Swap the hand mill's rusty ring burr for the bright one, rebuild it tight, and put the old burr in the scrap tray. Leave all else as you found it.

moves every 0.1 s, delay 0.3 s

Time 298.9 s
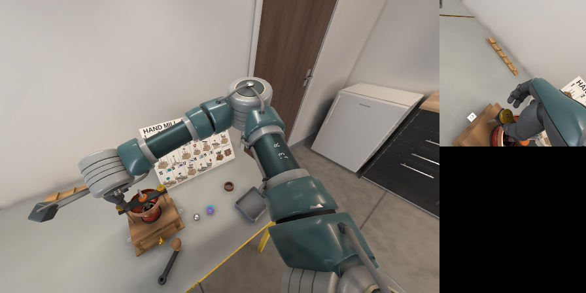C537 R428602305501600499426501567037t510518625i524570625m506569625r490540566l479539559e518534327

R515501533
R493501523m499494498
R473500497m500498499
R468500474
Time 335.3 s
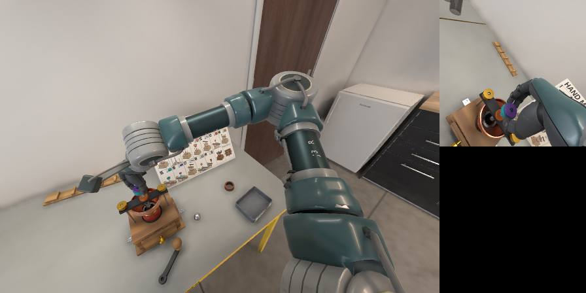C537 R444594313500600499415500553025t515527624i523568625m506567625r490543556l478542551e542532328

R499501498500528500500
R499500497500533500500
R499500497501524500500t504512497i499492498m499495498
Rt504514497i499491498m499493498
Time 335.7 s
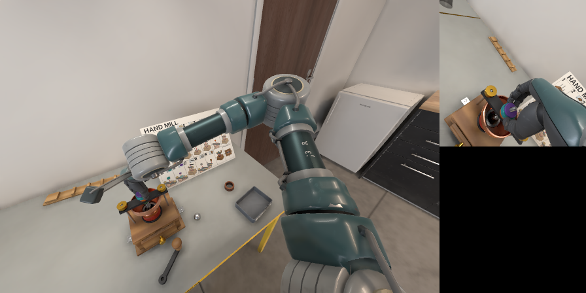C537 R444599313500600500419500559025t515527624i523569626m506567625r490543556l478542551e539533328

R500499498500502500500t505516496i499490497
hold
hold
R499500498t502508498i499495499m500497499
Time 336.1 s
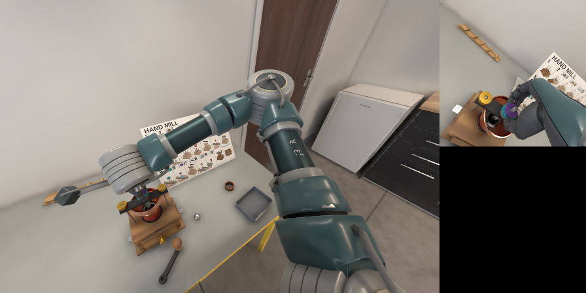C537 R444599313500600500445500584025t514528624i523568625m506567625r490543556l478542551e530531328

R499500501t499500500i500500501m500501500
R504501511t500499500i500501500
R506501519t500499500i500502500m500502500
R489500507t500500499i500503500m500503500e493499499
R470500485t500501499i500504500m500503500
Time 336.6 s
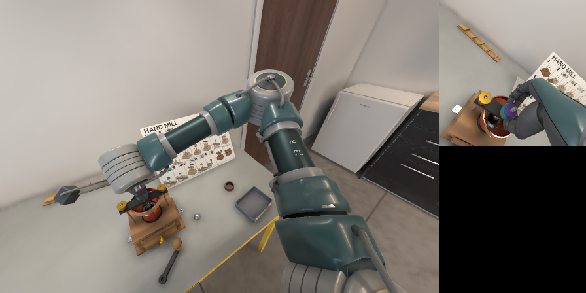C537 R444599313500600500445500584027t514526624i524569626m505567625r490543556l478542551e530531328

R476499469500500500500t503500500i500503500m500503500
R498499471t509508500
R528500494t504503500m500502500r500499502l500499501
R541499517t501500500r500500504l501497503
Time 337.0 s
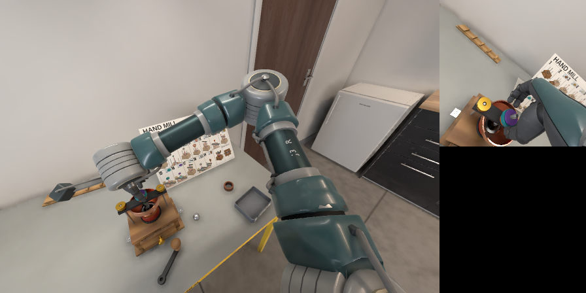C537 R438600313500600500445500584040t510516624i524572626m506571625r490543556l478542551e526531327

R527500530m500497499r500499504l501498505
R500500525t499499500m500495499r500500503
R470500503i499497499m500499500l500500503e473498498
R458501480t500499500r500500502l500500503
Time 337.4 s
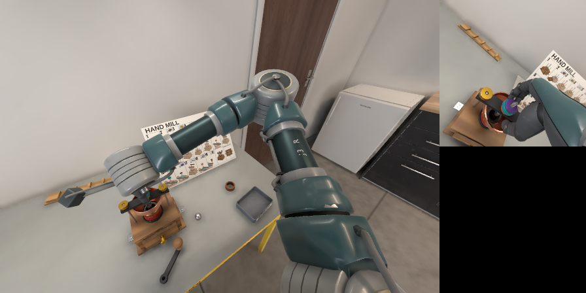C537 R448600313500600500445500584039t516522624i525578626m506575625r490542559l479540553e533531328

R475500468l500500502
R501500473t507507500r500500502l500500502
R530499495r500500502
R541499518t500501500
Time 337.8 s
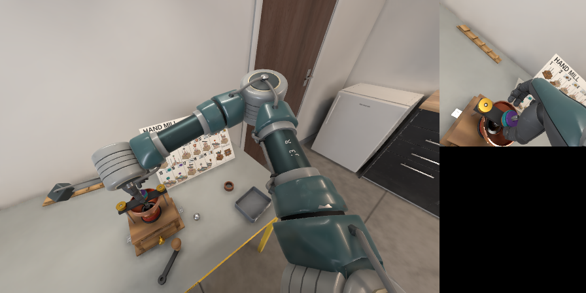C537 R438600313500600499445501584042t512516624i523573625m506573625r490542562l478539557e527530327

R526500529r500499501l501500501
R500501525i499496500m500496499r500499501
R470500503i500498500e473498498
R459501480r500499501
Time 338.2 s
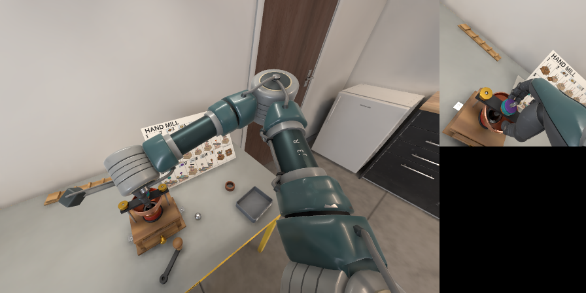C537 R448600313500600500445500584041t515521624i524578625m506575626r490542564l478539559e533531328

R475500468
R501499473t507507500m500501500r500499501
R530499494
R541499517t501501500
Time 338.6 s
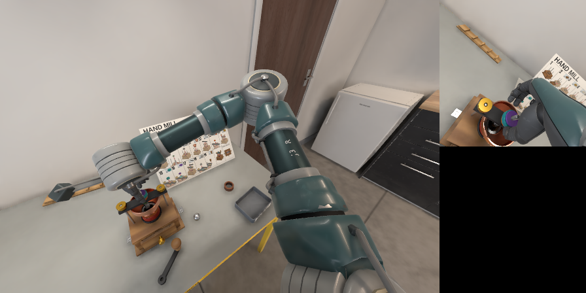C537 R438600313500600499445501584042t512516624i524573625m506573625r490541565l479539559e527531327

R525501529m499496499
R499501525m500495499
R470500503m500499500e473498498
R459500481e454494494
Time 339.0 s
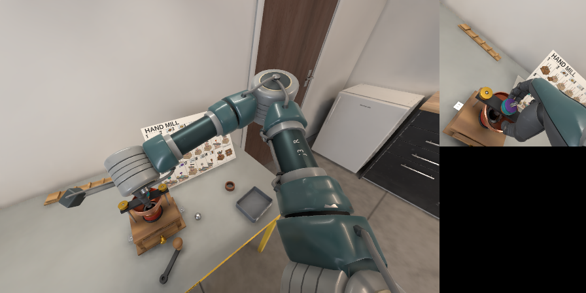C537 R447600312499600500445500584042t515520624i525578626m507577626r490540566l479539559e533531328

R475499468t501501500
R501499473t506508500
R530500494t502503500
R541500517t501500500
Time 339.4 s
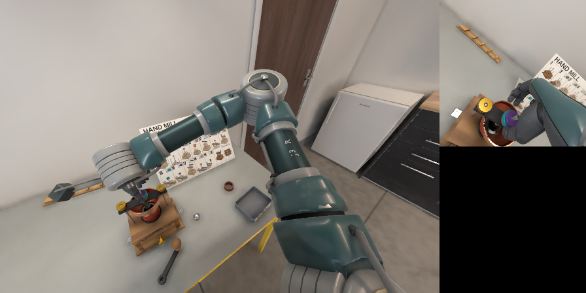C537 R439600314500600499445501584045t510514624i524573625m506573625r490540566l479539559e526530327

R525501529
R499501525m499495499
R470499504m500499500
R459500481e455495495
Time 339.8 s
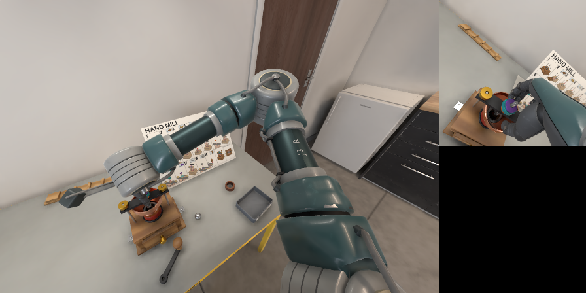C537 R448600313500600500445500584041t516521624i525578626m506575625r490540566l479539559e533530328

R476500468t501501500
R501499472t506508500
R530499494
R540499518
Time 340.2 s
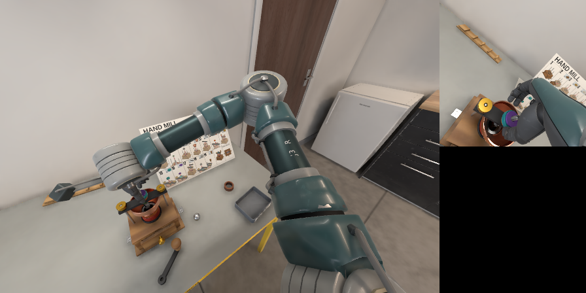C537 R438600313500600499445501584043t512515625i524573625m506573625r490540566l479539559e527531327

R525501530
R500501525m499495499
R471500503m500499500
R459500480e454494494
